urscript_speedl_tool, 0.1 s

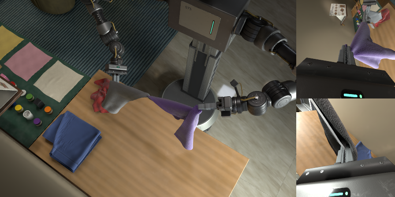R -210 1324 747, -6 45 -89, -84 -50 -20, 3. L 187 1034 488, -94 33 10, 35 91 22, 3. Base. Camera 2482, -2 89 46, 100 3 0

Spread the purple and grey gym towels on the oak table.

speedl(in_tool([0.031, 0.010, -0.049, 0.23, 0.09, -0.26]), a=5) # right
rq_move(255) # right
speedl(in_tool([-0.034, 0.103, -0.045, -0.06, 0.03, -0.10]), a=5) # left
rq_move(255) # left
set_base([0.000, 0.000, 0.00])
